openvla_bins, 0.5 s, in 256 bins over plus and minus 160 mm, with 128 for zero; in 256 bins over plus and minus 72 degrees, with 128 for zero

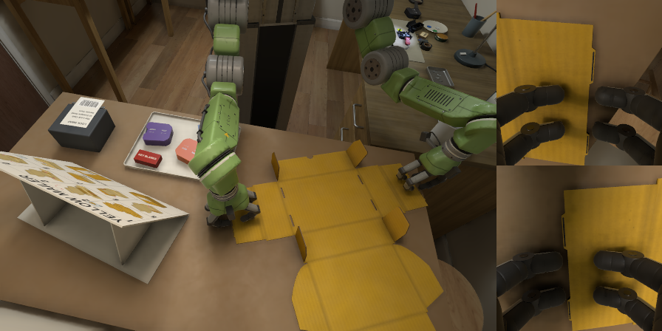R -35 131 686, 10 54 84, 97 -23 3, 25, tips 18 -21 130, 18 20 131, -18 20 131, -18 -21 130. L 479 54 773, -21 58 79, 95 -6 30, 25, tips 18 20 130, 18 -20 131, -18 -21 130, -18 20 131. Base. Camera 642, 6 -56 -82

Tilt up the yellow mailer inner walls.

137 125 126 128 128 128 50 128 128 128 128 128 128 128 128 128 128 128 128 120 127 123 128 129 128 49 128 128 128 128 128 128 128 128 128 128 128 128 128 128 128
